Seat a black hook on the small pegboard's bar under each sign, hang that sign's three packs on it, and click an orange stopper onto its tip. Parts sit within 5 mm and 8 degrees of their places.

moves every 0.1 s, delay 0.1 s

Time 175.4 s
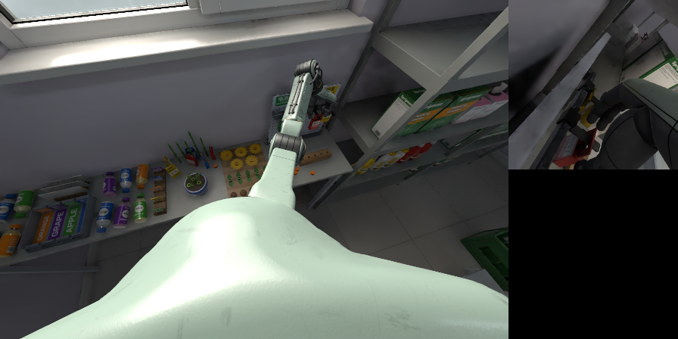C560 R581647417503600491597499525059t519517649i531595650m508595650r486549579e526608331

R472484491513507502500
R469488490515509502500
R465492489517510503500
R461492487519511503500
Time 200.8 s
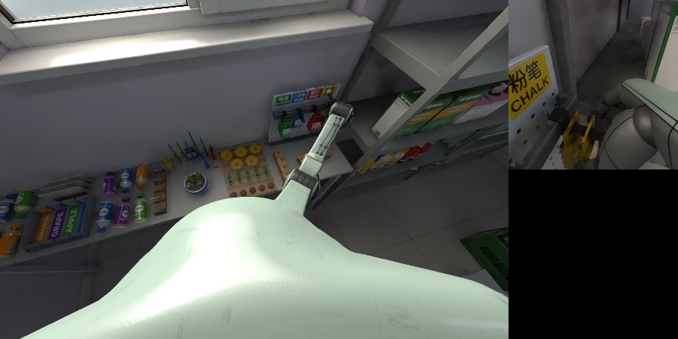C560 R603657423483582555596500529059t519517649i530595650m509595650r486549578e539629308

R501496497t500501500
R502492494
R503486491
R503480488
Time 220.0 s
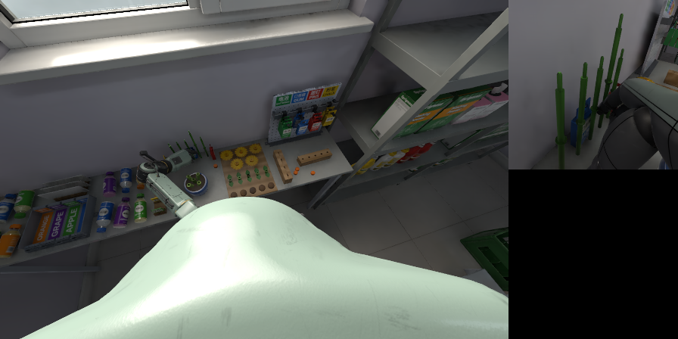C560 R404694381481586547583489554083t519487647i520624649m508552590r486549579e457646280

hold
hold
hold
R500500500
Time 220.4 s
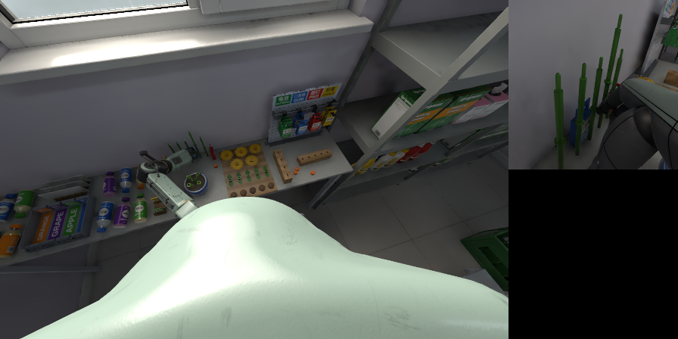C560 R404694381481586547583489554083t519487647i520624649m508552590r486549579e457646280

hold
hold
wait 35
R500502501
R500504503501500500500
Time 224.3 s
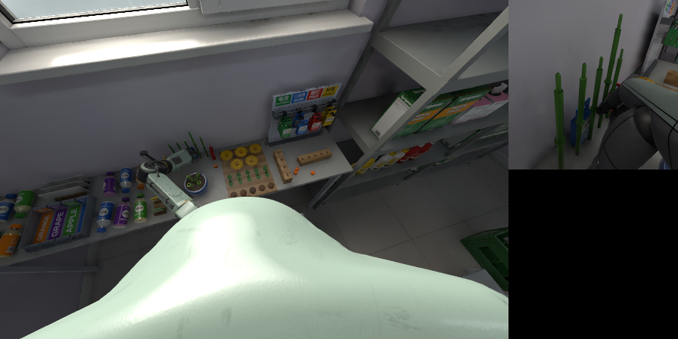C560 R404694381481586547583489554083t519487647i520624649m508552590r486549579e457646280

R500506505
R500509506
R500512507
R500513508
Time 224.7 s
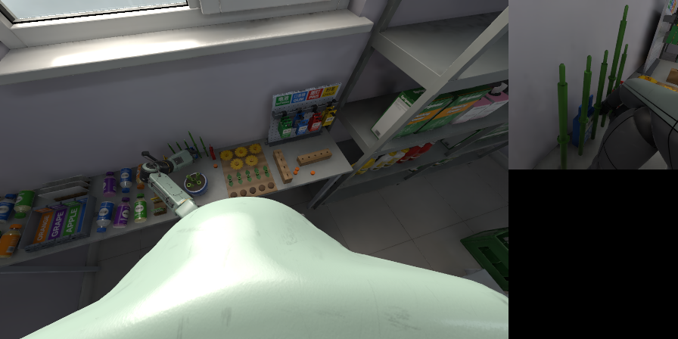C560 R404698383481586547583489554083t519487647i520624649m508552590r486549579e456645281

R500513509
R500513508
R499512506
R498509504500499500500
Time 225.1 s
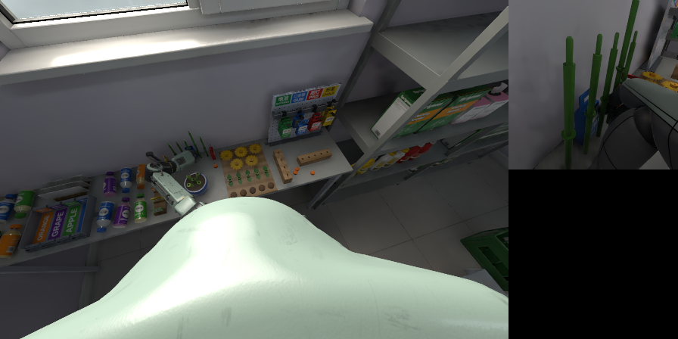C560 R404703387481586548584488554083t519487647i519625648m508552590r486549579e454643284

R499506500500496501500
R499504497500493502500
R499502495500492502500
R500500495500492503500
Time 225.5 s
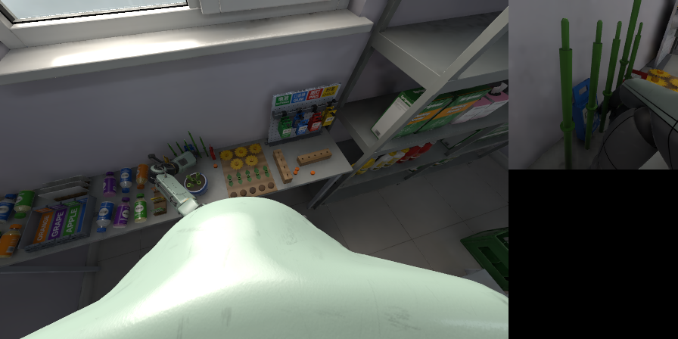C560 R403706387477585547581490558083t519487647i519625648m508552590r486549579e457645283

R500500495499492506500
R499499496499493508500
R499498497499496507500
R499498498499497505500
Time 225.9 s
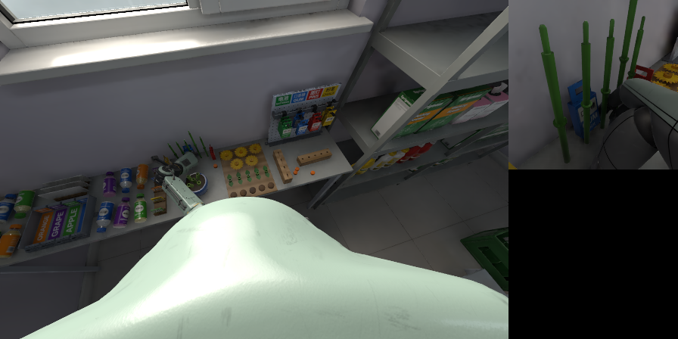C560 R403705384463583543574498567083t519487647i520625648m508552590r486549579e464650278

hold
hold
R499500499500500500500
hold
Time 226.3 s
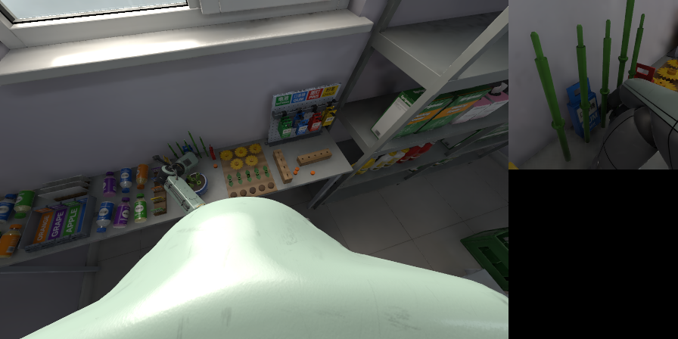C560 R402705384460582541573501569083t519487647i520625648m508552590r486549579e466651277

hold
hold
R499501499
R499501497i500499500
R498500496
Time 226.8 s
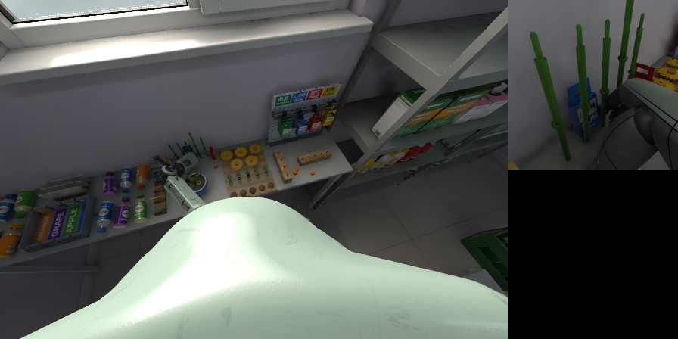C560 R402705384460582541573501569083t519487647i520626648m508552590r486549579e467651277

R498500497
R497500497i501500500
Ri501500500
hold
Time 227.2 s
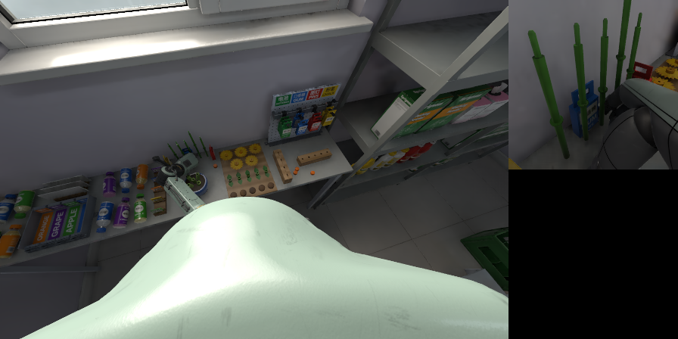C560 R402705383460582541573501569083t519487647i519625648m508552590r486549579e467652276

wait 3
R499499499
R500497499i501498500
R501493497
R503487496
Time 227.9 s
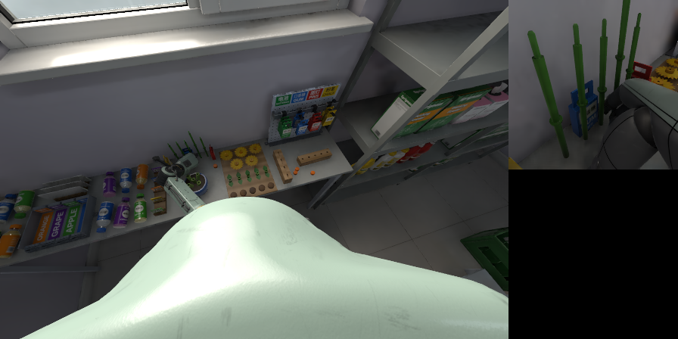C560 R403705382460582541573502569083t519487647i520624649m508552590r486549579e467652275

R504481494
R504478492i501503499
R503482493i501505498
R502488496i500506498
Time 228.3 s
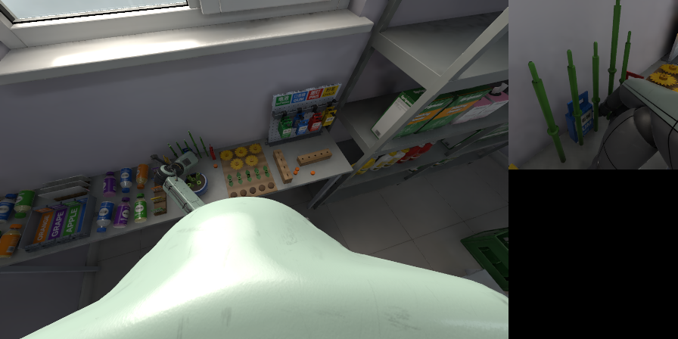C560 R404697380460582541573501569081t519487647i520620650m508552590r486549579e470653273

R501494499
hold
Ri499503499
Ri499503499
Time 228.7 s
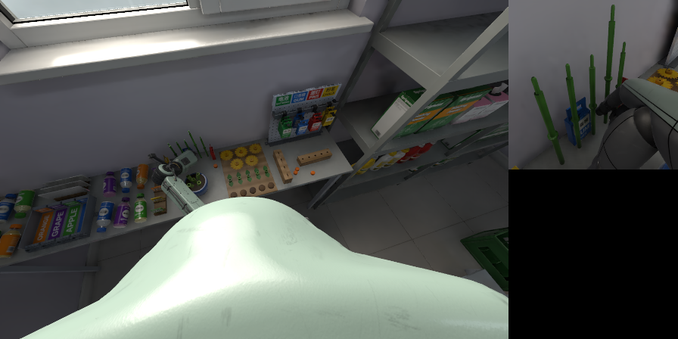C560 R405694379460582541573501569082t519487647i520622649m508552590r486549579e470654272

hold
hold
hold
R501499496t500507502i500498501
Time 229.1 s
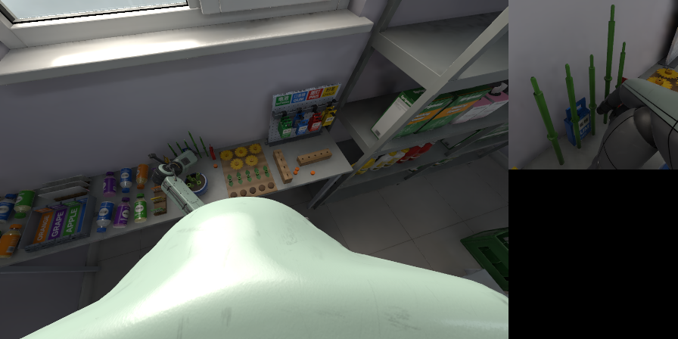C560 R405694379460582541573501569083t519487647i520625648m508552590r486549579e470654272

R502498492t500511502i500495502
R504496488t500513501i500492501
R505495485501501501500t500512500i500490501
R505496486502503501500t500510500i500491500
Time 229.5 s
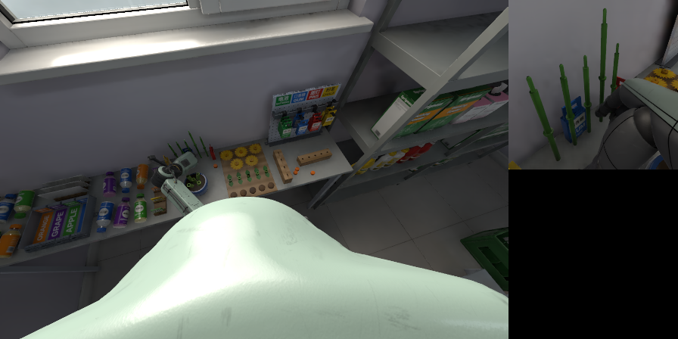C560 R406693375460582542573501568066t520499649i520616651m508552590r486549579e472655270

R504496491503504501500t500509500
R503496496504504501500t500510500i500495499
R501496500504505502500t500511500i500493500
R501497501505506502500t500510500i500490500
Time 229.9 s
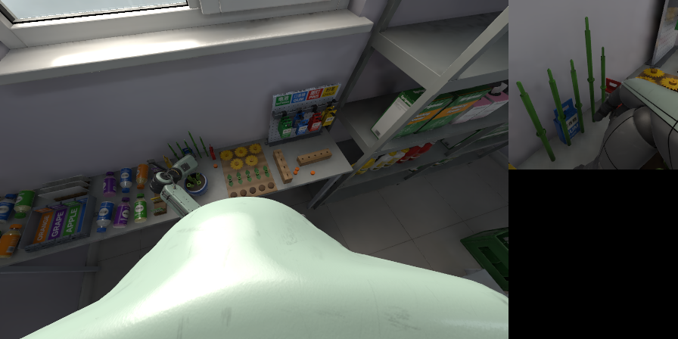C560 R408691372461578548577499564050t519511649i520607650m508552590r486549579e474656266

R502497502505506502500t500502500i500489500
R502497502505505502500t500502500i500490500
R501497502505505502500t500502500i500497500
R501497501504506502500i500497500
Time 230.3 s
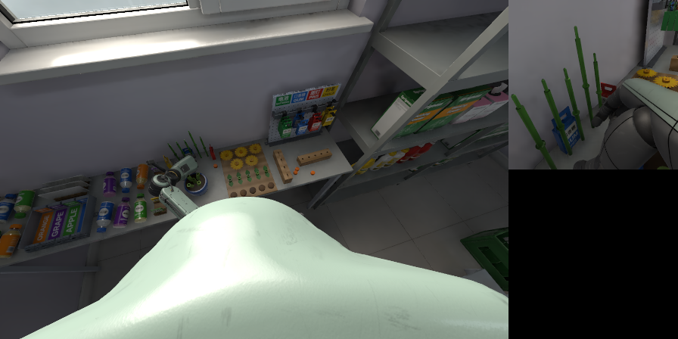C560 R409689373463574556582497558038t520517649i520596650m508552590r486549579e473656266

R501497501504506502500t500505499i500493499m500500499r500500499
R502497502505506502500t500500499i500498500m499500500r500499500
R502497502505506502500t500499500m499500500
R502497501505505502500m500500501r500500501
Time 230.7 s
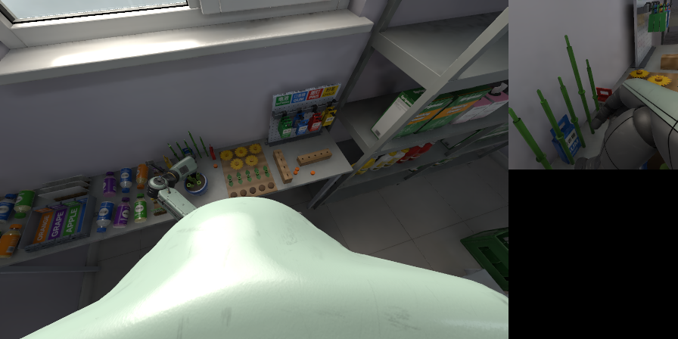C560 R410688374466568565587496549032t519520648i520591650m508552589r486548579e472656266

R502497501505505502500
R502497502504506502500
R501497502504506502500
R501497502505506502500
